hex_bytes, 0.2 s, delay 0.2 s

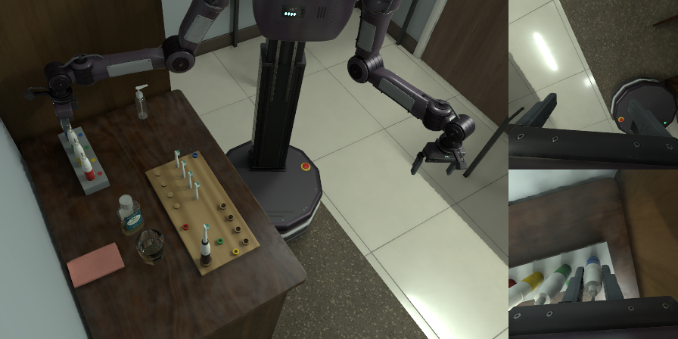R -541 1153 998, -13 99 -4, -36 -1 93, 26. L 660 1149 870, 0 100 0, -100 0 -4, 110. Base. Camera 1256, 6 80 59, 100 -7 0

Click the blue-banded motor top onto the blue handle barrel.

7FD80480C800800800E00800800800800800800000800800800
